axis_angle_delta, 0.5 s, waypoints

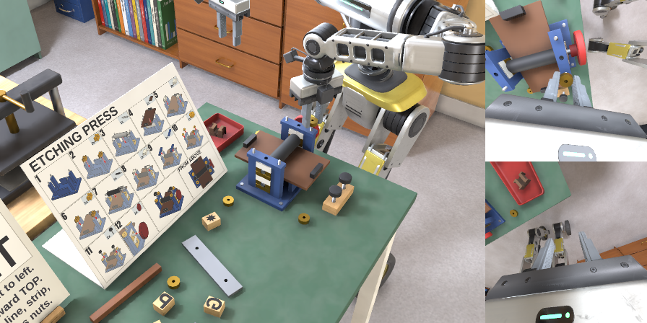R 304 -235 1042, 0 0 -100, 0 -100 0, 48. L 342 110 986, 0 0 -100, -97 23 0, 24. Base. Camera 1111 743 1761, -48 -55 -68, -75 66 0

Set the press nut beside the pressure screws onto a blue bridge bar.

right position: 0.0 0.0 0.0
left position: 0.0 0.0 -0.8; rotation: 0.70 -0.67 -0.24 0.5; gripper: 0.0
base: 0.0 0.0 0.0
